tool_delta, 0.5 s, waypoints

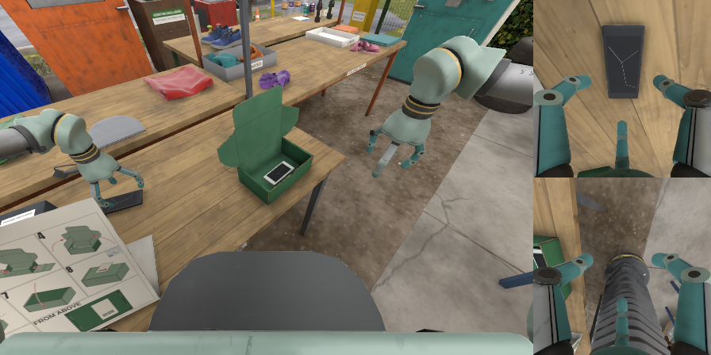R 320 377 373, 0 100 0, 34 0 -94, 93, tips 0 -54 146, 48 27 146, -47 27 146. L -477 511 375, 0 100 0, -78 0 63, 98, tips 0 57 147, 49 -28 147, -49 -28 147. Base. Head 0 50. Camera 1378, 0 77 64, 100 0 0

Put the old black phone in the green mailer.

R500499500500500500501t500500500i500500500m500500500 L498501557499500500501t500500500i500500500m499500500 B500500500
